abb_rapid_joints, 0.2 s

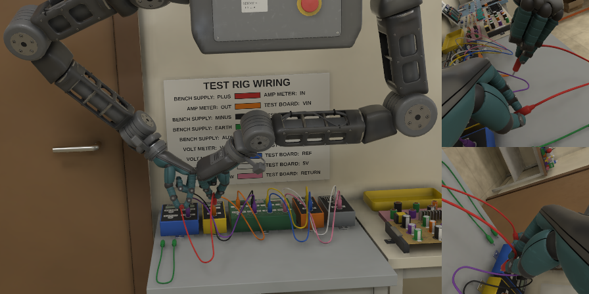R joints 8 18 -95 110 -28 -57 4, 151 135 151, 54 0 -84, 0 100 0, 0, tips 15 37 125, 16 53 126, 7 45 64, -10 42 57. L joints 52 66 -114 111 105 -29 -67, 196 215 118, -28 0 -96, -1 100 0, 0, tips 15 -36 124, 17 -57 126, 6 -44 64, -10 -42 57. Torso joints 589. Base. Camera -1296 153 610, 97 -3 -23, -4 -100 -4
T_ROB_R: MoveAbsJ [8.2,18.1,-94.5,109.8,-27.9,-56.6,3.9], vmax, fine, tool0;
T_ROB_R: g_MoveTo 0.0;
T_ROB_R: Set_thumb [14.5,37.0,125.2];
T_ROB_R: Set_index [16.3,53.0,126.0];
T_ROB_R: Set_middle [6.7,44.7,64.1];
T_ROB_R: Set_ring [-9.9,42.1,56.9];
T_ROB_L: MoveAbsJ [52.5,66.5,-114.0,111.5,104.6,-29.2,-66.6], vmax, fine, tool0;
T_ROB_L: g_MoveTo 0.0;
T_ROB_L: Set_thumb [15.0,-36.1,124.4];
T_ROB_L: Set_index [16.6,-57.2,125.8];
T_ROB_L: Set_middle [6.2,-44.4,64.4];
T_ROB_L: Set_ring [-9.7,-41.6,56.9];
Set_torso [589.4];
Set_base [0.0,0.0,0.0];

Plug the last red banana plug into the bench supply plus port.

T_ROB_R: MoveAbsJ [16.8,18.5,-89.2,110.2,-5.5,-54.8,-0.9], vmax, fine, tool0;
T_ROB_R: Set_thumb [16.1,48.6,122.0];
T_ROB_R: Set_index [18.0,41.4,122.5];
T_ROB_R: Set_middle [6.7,44.2,64.2];
T_ROB_R: Set_ring [-9.9,41.3,57.4];
T_ROB_L: MoveAbsJ [53.2,68.9,-113.1,111.4,111.1,-37.0,-68.8], vmax, fine, tool0;
T_ROB_L: Set_thumb [17.0,-46.1,121.4];
T_ROB_L: Set_index [17.8,-47.3,121.6];
T_ROB_L: Set_middle [6.2,-44.3,62.9];
T_ROB_L: Set_ring [-9.7,-42.1,56.4];
Set_base [-0.1,0.0,0.0];
